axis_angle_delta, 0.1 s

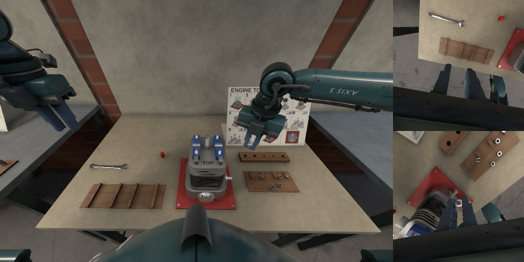R 405 -175 213, 1 0 -100, -54 -84 0, 14. L 375 332 316, -1 0 -100, 0 -100 0, 29. Base. Head 0 41. Camera 114 0 527, 75 0 -66, 0 -100 0

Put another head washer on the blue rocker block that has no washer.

right position: 0.9 4.3 3.1; rotation: -0.01 0.00 1.00 18.3; gripper: 0.0
left position: 0.0 0.0 0.0
